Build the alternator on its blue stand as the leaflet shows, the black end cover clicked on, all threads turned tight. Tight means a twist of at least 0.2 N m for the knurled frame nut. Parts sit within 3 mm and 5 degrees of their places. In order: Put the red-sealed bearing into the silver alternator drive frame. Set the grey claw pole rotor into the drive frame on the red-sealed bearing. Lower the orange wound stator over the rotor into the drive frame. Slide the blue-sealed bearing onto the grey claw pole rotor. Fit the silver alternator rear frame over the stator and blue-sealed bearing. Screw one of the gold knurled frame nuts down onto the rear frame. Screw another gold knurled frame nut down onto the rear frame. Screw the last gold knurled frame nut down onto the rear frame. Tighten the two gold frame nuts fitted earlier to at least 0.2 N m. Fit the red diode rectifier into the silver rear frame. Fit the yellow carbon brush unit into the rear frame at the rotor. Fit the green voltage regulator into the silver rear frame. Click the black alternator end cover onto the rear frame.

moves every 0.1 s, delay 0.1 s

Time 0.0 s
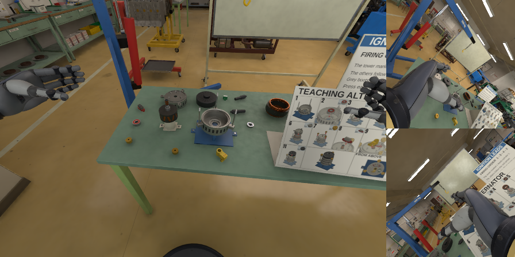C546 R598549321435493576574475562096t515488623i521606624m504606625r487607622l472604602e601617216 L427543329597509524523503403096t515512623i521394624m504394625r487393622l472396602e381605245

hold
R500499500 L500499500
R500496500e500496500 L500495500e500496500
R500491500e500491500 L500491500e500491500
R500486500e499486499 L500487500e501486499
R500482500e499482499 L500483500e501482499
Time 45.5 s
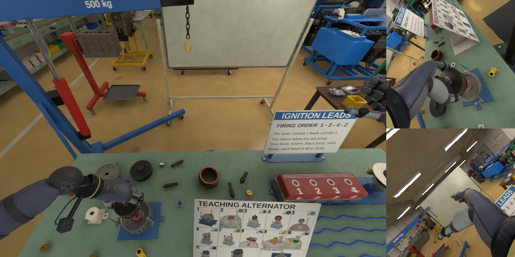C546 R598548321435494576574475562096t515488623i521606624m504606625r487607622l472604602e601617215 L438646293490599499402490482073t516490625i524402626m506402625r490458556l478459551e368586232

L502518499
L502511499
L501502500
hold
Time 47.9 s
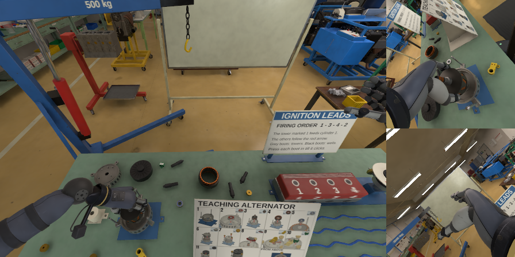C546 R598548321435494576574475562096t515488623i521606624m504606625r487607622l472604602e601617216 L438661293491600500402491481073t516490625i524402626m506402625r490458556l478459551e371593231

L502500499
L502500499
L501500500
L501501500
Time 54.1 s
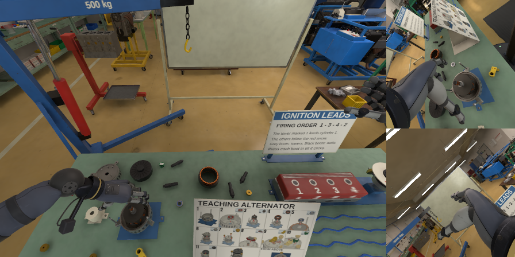C546 R598548321435494576574475562096t515488623i521606624m504606625r487607622l472604602e601617216 L437647294491600500402491482096t514533610i521375611m505376613r486406616l474429605e367586233

Lt501502497r502483493l497466479
Li500499499r501491495l500489489
L503498502502500499500t500495504i500505504m500504504r500501503l503501501
L511494506505498497500t500495505r500503503
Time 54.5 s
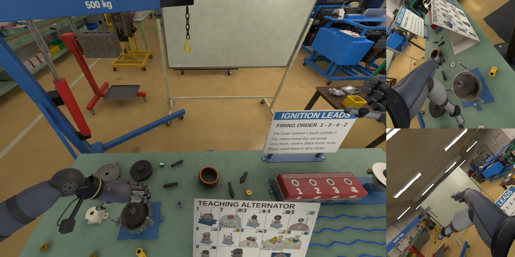C546 R598548321435494576574475562096t515488623i521606624m504606625r487607622l472604602e601617216 L437647294491600500402491481096t515536606i521371607m504370608r488372606l469377586e367586233

L520490511509497495500i500505504m500505504r500505504
L528486515512496494500t500496504i500504504m500505504r500504503
L533484518514495492500i500504504m500504504
L537484521514494491500t500497502
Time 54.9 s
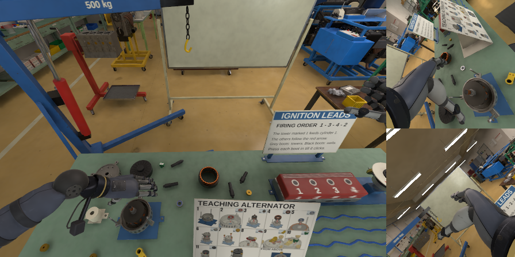C546 R598548321435494576574475562096t515488623i521606624m504606625r487607622l472604602e601617216 L447642300498599514403501476096t515530612i521377613m504377615r488378612l472382592e369590232

L540487523513493491500i500503501m500501500
L543490525511493491500t500492504i500506503m500504501e535545508
L545494527508493491500t500499501i500500499m500501500
L545498528504494492500i500498499
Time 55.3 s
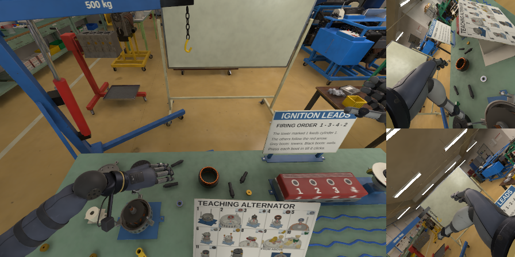C546 R598548321435494576574475562096t515488623i521606624m504606625r487607622l472604602e601617216 L465637310509595531407519468096t515525616i521383616m504380616r488379612l472382592e380605235

L545500527502494492500
L545500527500493493500t500501499m500499500
L545501527498493494500
L545504527497493496500
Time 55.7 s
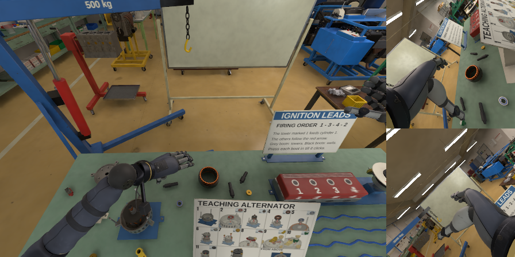C546 R598548321435494576574475562096t515488623i521606624m504606625r487607622l472604602e601617216 L482637320515593534412528461096t515527615i521379615m504380616r488379613l472382592e399620243

L543511527495494498500e552516523
L539522525492494500500
L534532521490494502500
L530539518490495504500e528498525
